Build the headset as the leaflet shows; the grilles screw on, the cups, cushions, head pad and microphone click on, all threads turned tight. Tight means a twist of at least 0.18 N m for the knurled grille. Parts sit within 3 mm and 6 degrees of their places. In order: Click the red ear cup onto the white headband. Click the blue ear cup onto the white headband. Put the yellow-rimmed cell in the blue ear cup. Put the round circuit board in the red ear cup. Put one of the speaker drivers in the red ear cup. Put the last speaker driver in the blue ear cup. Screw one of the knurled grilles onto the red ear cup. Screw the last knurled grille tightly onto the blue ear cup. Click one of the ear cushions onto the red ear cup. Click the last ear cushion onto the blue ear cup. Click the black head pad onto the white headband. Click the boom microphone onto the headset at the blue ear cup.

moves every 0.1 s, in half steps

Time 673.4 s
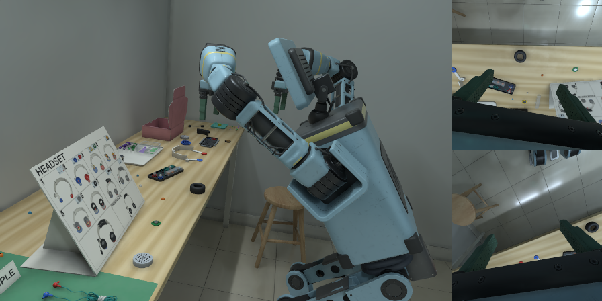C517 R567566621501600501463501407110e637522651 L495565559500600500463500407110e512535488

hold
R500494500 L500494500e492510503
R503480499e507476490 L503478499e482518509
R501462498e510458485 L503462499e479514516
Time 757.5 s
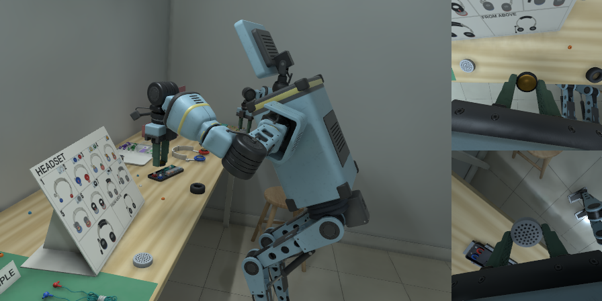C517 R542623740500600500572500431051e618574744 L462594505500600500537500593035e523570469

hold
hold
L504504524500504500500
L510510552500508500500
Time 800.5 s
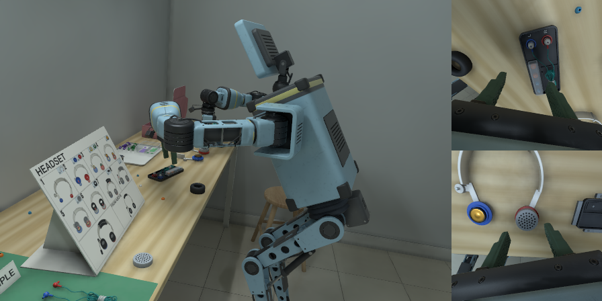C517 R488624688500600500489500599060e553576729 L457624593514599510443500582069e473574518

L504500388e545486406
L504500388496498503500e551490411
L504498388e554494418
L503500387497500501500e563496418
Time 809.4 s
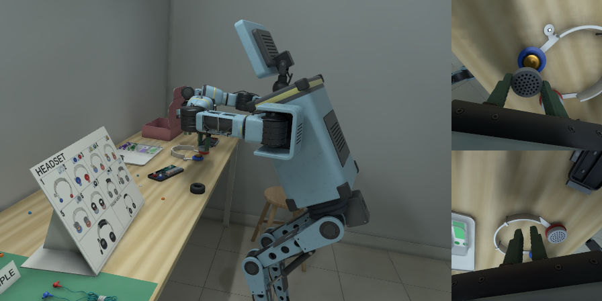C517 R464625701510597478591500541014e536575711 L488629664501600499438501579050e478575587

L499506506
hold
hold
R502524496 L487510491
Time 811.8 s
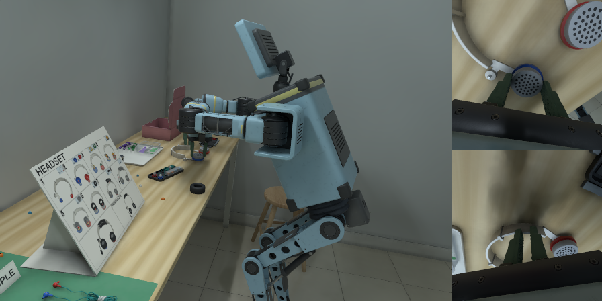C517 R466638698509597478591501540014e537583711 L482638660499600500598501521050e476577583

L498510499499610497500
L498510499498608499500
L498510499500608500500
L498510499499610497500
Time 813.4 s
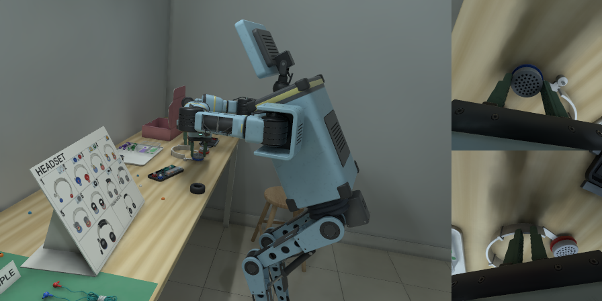C517 R466638698509597478591501540014e537583711 L482638660500600500402500481050e476576583

L498502499500524500500
hold
hold
L498502499499502502510
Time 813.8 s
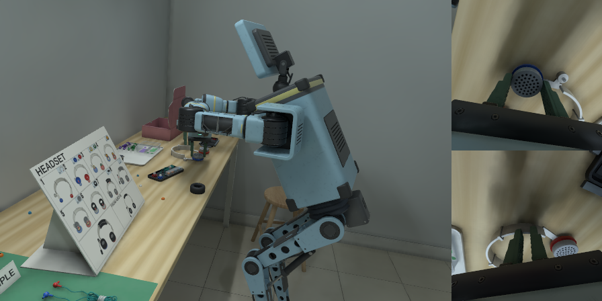C517 R465638698509597478591501540014e537583711 L482638660500600501401500485051e476576583

hold
L499502502500500500500
L499500502
L500500500500492500500
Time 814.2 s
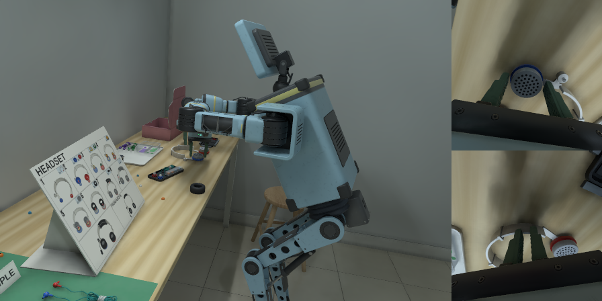C517 R465638698509597478591501540014e537583711 L482638660500600500401500485060e476576583

R501510498 L498500499500456500500
R501508498 L497500501500416500500e501494503
L499502502500396500500
L500500500500392500500
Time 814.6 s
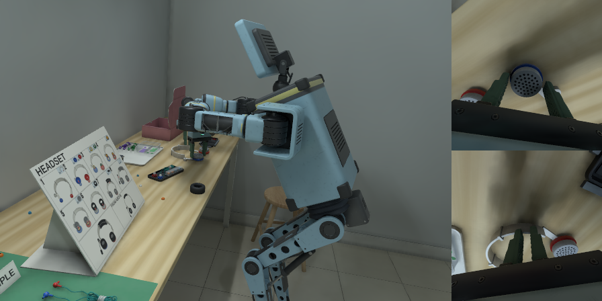C517 R466638698509597478591500540014e537582711 L482639660499600500428500431060e476575583

L500500500500392500500
L500500500500392500500
L500502500500392500500
L498500499500392500500
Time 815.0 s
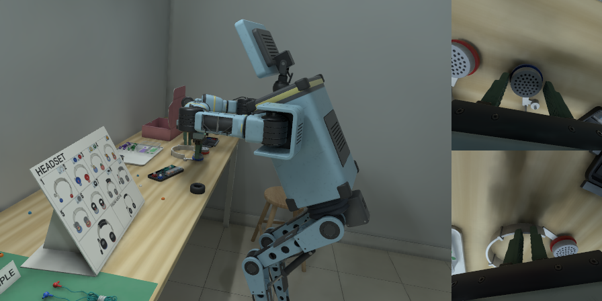C517 R465638698509597478591500540014e537582711 L482638660500600500501500400060e476576583

L498500499500392500500
L500500500500392500500
L499500502500392500500e500498500
L499500502500392500500
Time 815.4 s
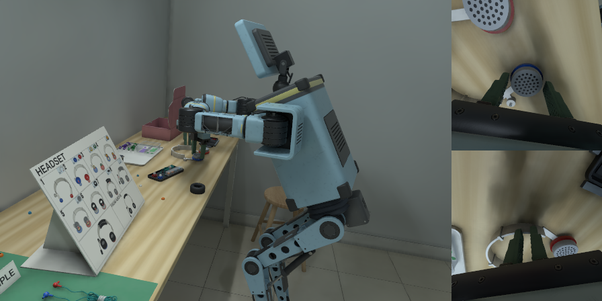C517 R465638698509597478591500540014e537582711 L482638660500600500573500431060e476576583

L500500500500392500500
L500500500500392500500
L500502500500392500500
L499502502500392500500
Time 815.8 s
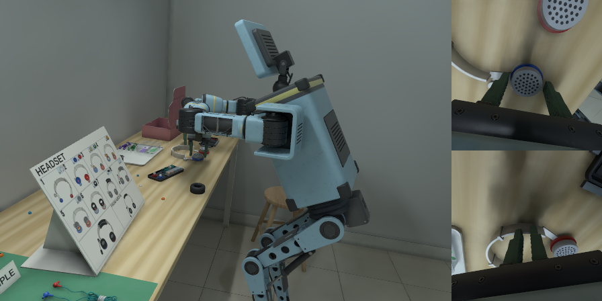C517 R465638698509597478591500540014e537583711 L482638660500600500600500505060e476577583

L497500501500392500500
L498500499499392502500
L500500500499392502500
L500500500500392500500e499496497
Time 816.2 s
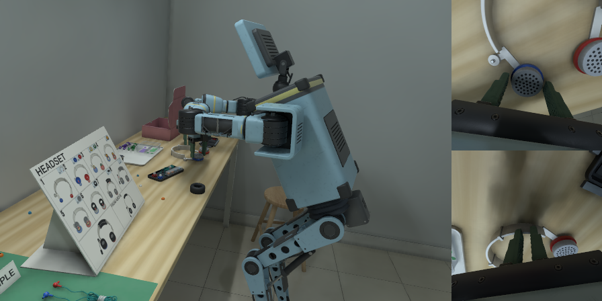C517 R465638698509597478591500540014e537583711 L482638660500600500565500576060e476578583

L500500500500392500500
L497500501500392500500
L499500502500392500500
L500500500500392500500
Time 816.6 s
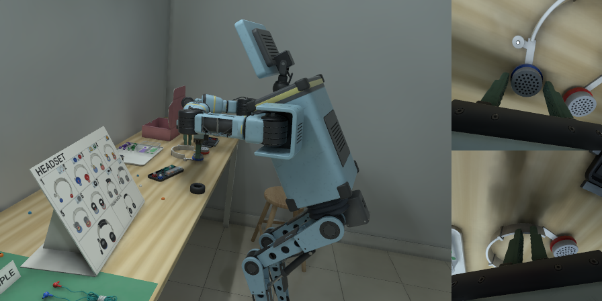C517 R465638698509597478591500540014e537582711 L482638660500600500491500600060e476578583

L500500500500392500500
L498502499500392500500
L498502499498392499500
L500500500498398499500
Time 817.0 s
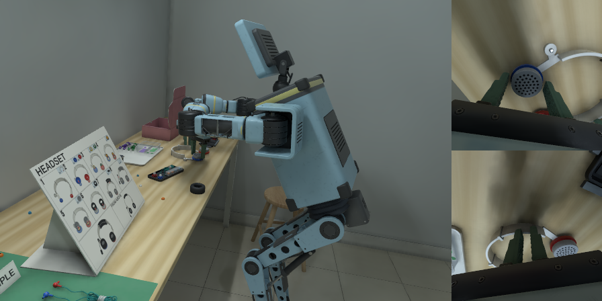C517 R465638698509597478591500540014e537582711 L482638660500600500422500563060e476579583

L499500502500436500500
hold
L500500500500496500500
L500500500
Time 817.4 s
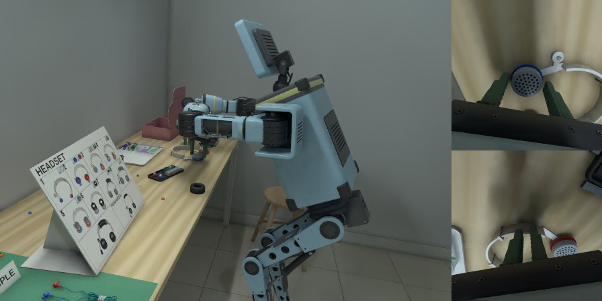C517 R465638698509597478591500540014e537582711 L482638660500600500411500546060e476580583

hold
L498500499500502500460
L500500500500502500460
L500502500500500500460
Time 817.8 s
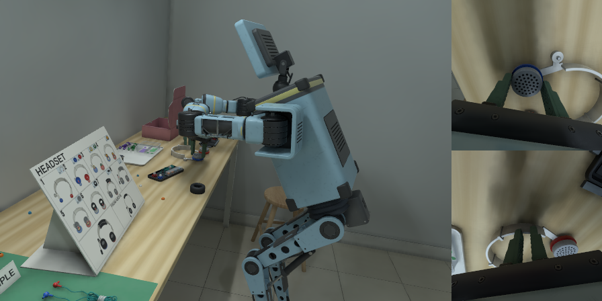C517 R465638698509597478591500540014e537582711 L482638660500600500412500547051e476580583

L500502500500500500490
L499502502500500500490
L499506502500500500490
L500510500500508500500
L500512500500544500500
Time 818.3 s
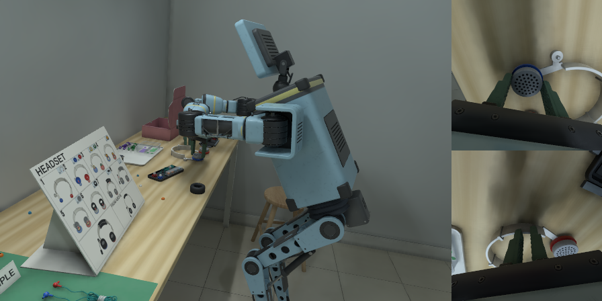C517 R466638698509597478591500540014e537582711 L482638660500600500415500552051e476580583

L500512500500584500500
L500512500500604500500
L500512500500610500500
L500512500500610500500
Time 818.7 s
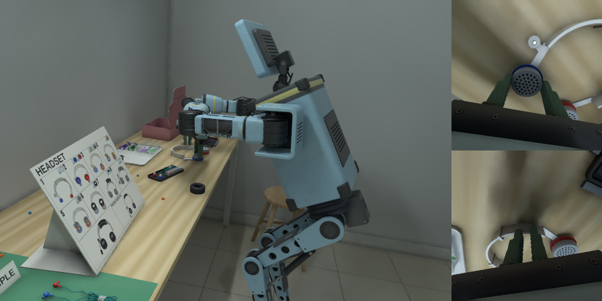C517 R466638698509597478591500540014e537582711 L482638660500600500474500596051e476579583

L500512500500610500500
L500512500500610500500
L500512500500610500500
L500512500500610500500
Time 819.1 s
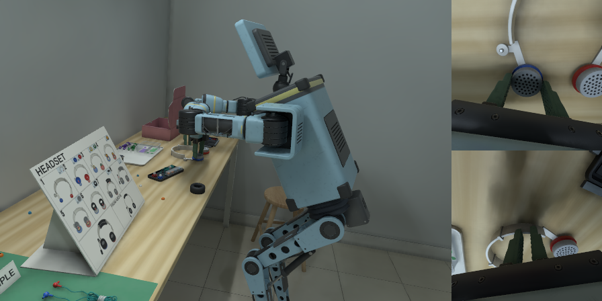C517 R466638698509597478591501540014e537583711 L482638660500600500551500586051e476578583

L501512498500610500500
L501512498501610498500
L499512497499610497500e499492502
L499512497498610499500e500496500
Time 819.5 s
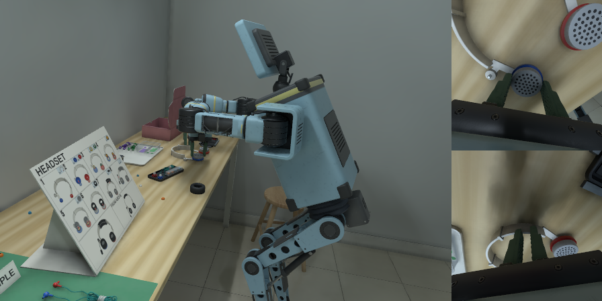C517 R466638698509597478591501540014e537583711 L482638660500600500598500522051e476576583

L499512497498610499500e500502500
L499512497498610499500e500502500
L499512497498610499500
L499512497498610499500
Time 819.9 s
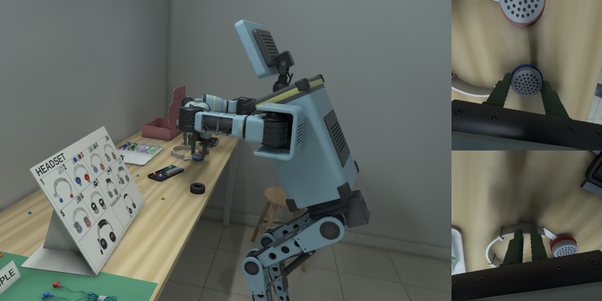C517 R466638698509597478591501540014e537583711 L482638660500600500583501445051e476576583

L498512499498610499500
L496512498498610499500
L496512498498610499500
L496512498498610499500
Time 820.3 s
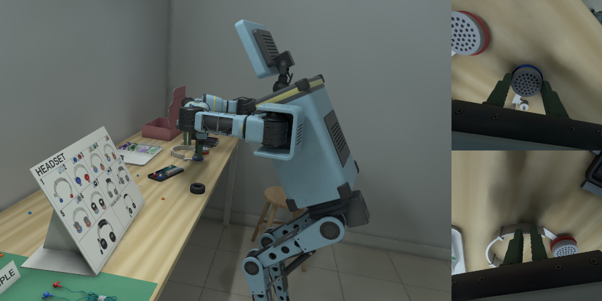C517 R466638698509597478591501540014e537583711 L482638660500600500517500401051e476576583

L496512498500610500500
L496512498500608500500
L496512498499608502500
L497512501499610502500
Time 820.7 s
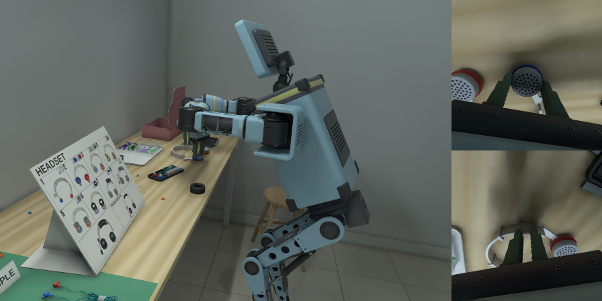C517 R466638698509597478591501540014e537583711 L482638660500600501441500419051e476575583

L497512501498610499500
L497512501500610500500
L497510501500602500500
L497508501500566500500
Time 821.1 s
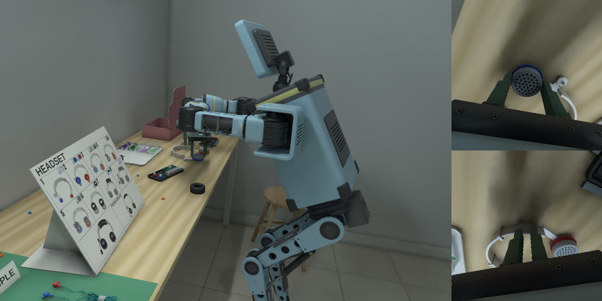C517 R466638698509597478591500540014e537583711 L482638660500600500402500481051e476575583

L497504501
hold
hold
L497504501500500500510
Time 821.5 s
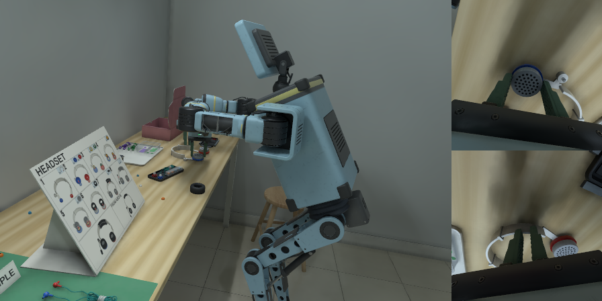C517 R465638698509597478591500540014e537583711 L482638660500600500401500485053e476575583

L497504501500500500509
hold
L500500500
L500500500500476500500
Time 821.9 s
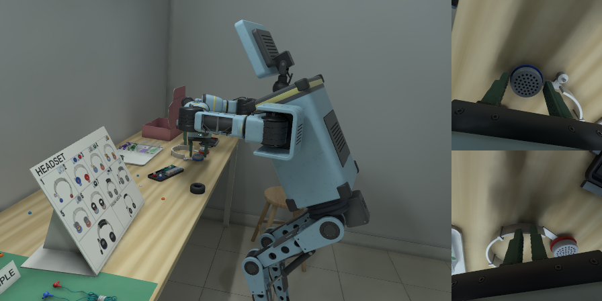C517 R465638698509597478591500540014e537583711 L482638660500600500401500483060e476575583

L500500500499432502500
L500500500499400502500e501494503
L499500502500390500500
L499500502500388500500
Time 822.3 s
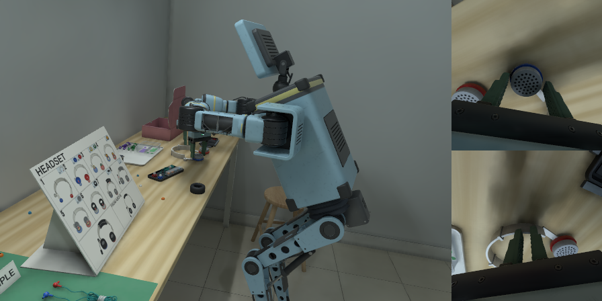C517 R465638698509597478591500540014e537583711 L482638660500600500437500422060e476575584

L500500500500388500500
L500500500500388500500
L498500499500388500500
L497502501500386500500
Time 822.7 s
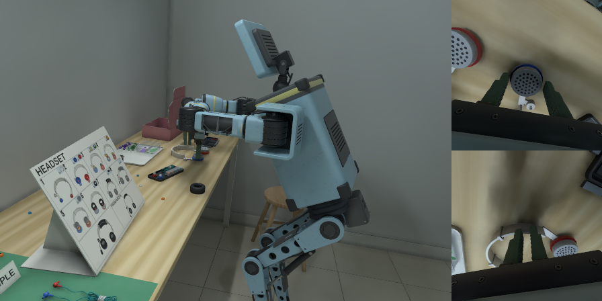C517 R465638698509597478591500540014e537583711 L482638660500600500516500401060e476576583

L499502502500388500500
L500500500500414500500
L500500500500458500500
L500500500500488500500
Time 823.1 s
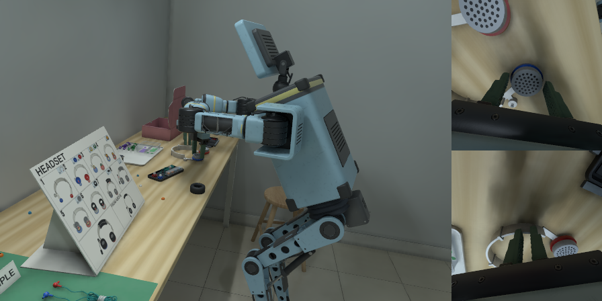C517 R465638698509597478591500540014e537583711 L482638660500600500562500421060e476576583

hold
hold
L498502499500502500495
hold
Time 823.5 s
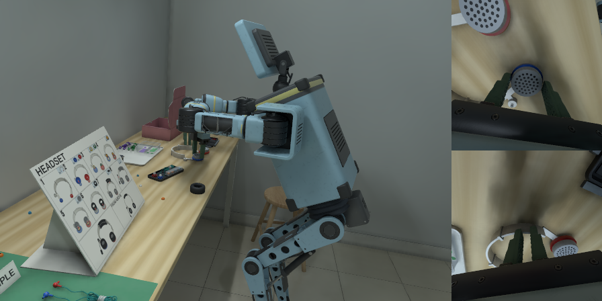C517 R465638698509597478591500540014e537583711 L482638660500600500562500421055e476576583

L500502500500500500495
L499500502
L500500500500500500495
hold
L499500502500518500500
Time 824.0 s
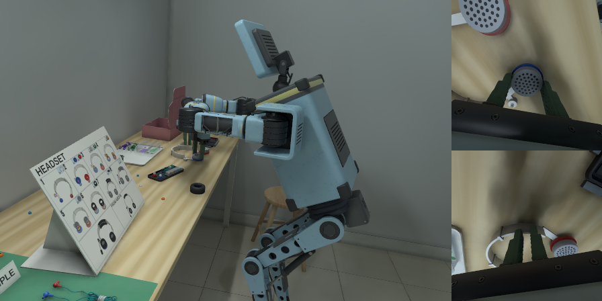C517 R465638698509597478591500541014e537583711 L482638660500600500562500421051e476576583

L499500502500552500500e500492500
L500500500500578500500
L500500500500586500500
L500500500500584500500
